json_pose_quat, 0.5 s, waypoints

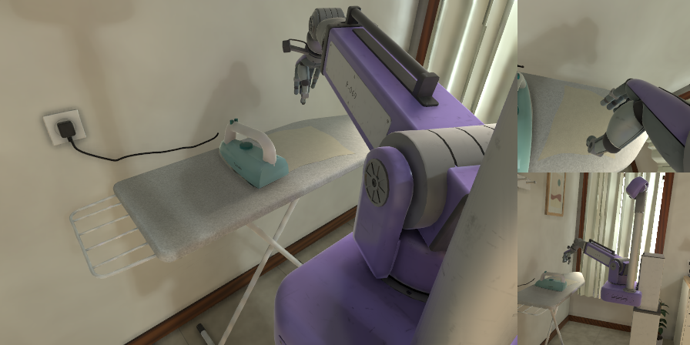R 580 -274 1098, 6 4 -100, 84 -54 3, 61, tips 15 8 122, 21 83 123, 4 85 123, -12 84 120, -28 86 105. Camera -68 368 1386, 68 -51 -52, -61 -79 -2
{"arm": {"position": [0.580, -0.274, 1.098], "rotation": [0.003, -0.878, -0.478, -0.035], "gripper": 0.061, "thumb": [0.015, 0.008, 0.122], "index": [0.021, 0.083, 0.123], "middle": [0.004, 0.085, 0.123], "ring": [-0.012, 0.084, 0.120], "little": [-0.028, 0.086, 0.105]}}

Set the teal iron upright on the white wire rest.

{"arm": {"position": [0.613, -0.216, 1.081], "rotation": [0.000, -0.949, -0.309, -0.058], "gripper": 0.048, "thumb": [0.015, 0.013, 0.122], "middle": [0.004, 0.083, 0.122], "ring": [-0.012, 0.083, 0.120], "little": [-0.028, 0.085, 0.106]}}
